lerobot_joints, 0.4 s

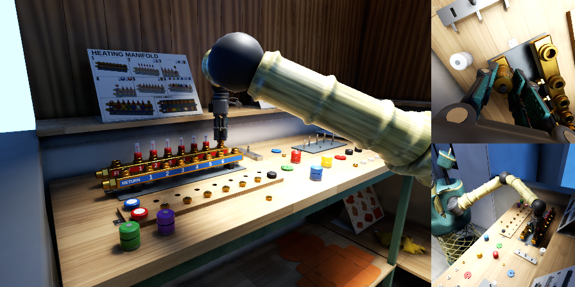R joints 114 0 -85 90 66 -85 96, 594 -740 996, 0 0 -100, 7 100 0, 29. Torso joints 494. Base. Camera 555 281 1218, 6 -97 -25, -100 -6 0
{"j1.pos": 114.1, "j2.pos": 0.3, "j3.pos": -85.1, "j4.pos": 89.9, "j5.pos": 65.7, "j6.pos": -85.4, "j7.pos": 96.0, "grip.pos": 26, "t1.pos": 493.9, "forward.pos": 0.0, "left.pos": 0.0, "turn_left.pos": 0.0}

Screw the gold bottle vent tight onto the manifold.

{"j1.pos": 114.1, "j2.pos": 0.3, "j3.pos": -85.1, "j4.pos": 90.0, "j5.pos": 65.7, "j6.pos": -85.4, "j7.pos": 95.8, "grip.pos": 42, "t1.pos": 493.8, "forward.pos": 0.0, "left.pos": 0.0, "turn_left.pos": 0.0}
